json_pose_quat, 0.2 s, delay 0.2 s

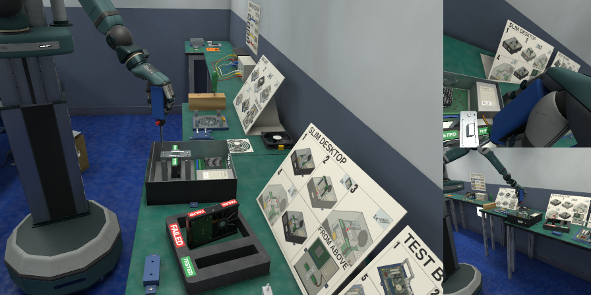R 603 416 273, 7 10 -99, 84 54 11, 34, tips 1 18 122, 27 63 125, 3 69 126. Base. Camera 1580 168 661, -80 37 -47, 41 91 2
{"arm": {"position": [0.603, 0.416, 0.273], "rotation": [0.005, 0.476, 0.877, 0.059], "gripper": 0.034, "thumb": [0.001, 0.018, 0.122], "index": [0.027, 0.063, 0.125], "middle": [0.003, 0.069, 0.126]}, "base": [0.000, 0.000, 0.000]}

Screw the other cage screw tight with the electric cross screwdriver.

{"arm": {"position": [0.603, 0.416, 0.261], "gripper": 0.019, "thumb": [0.009, 0.058, 0.110], "index": [0.021, 0.042, 0.116], "middle": [0.004, 0.053, 0.120]}}
